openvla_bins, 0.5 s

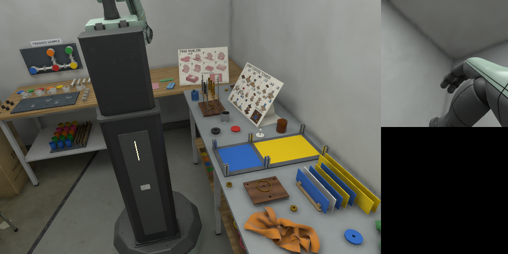R -291 -910 1393, 9 -33 94, 19 -92 -35, 67, tips 20 13 149, 31 99 150, 8 99 150, -13 49 80. Base. Camera 885, -7 -84 -54

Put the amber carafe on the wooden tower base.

192 134 58 168 162 144 150 128 128 128 128 128 128 128 128 128 128 128 128 128 128 128
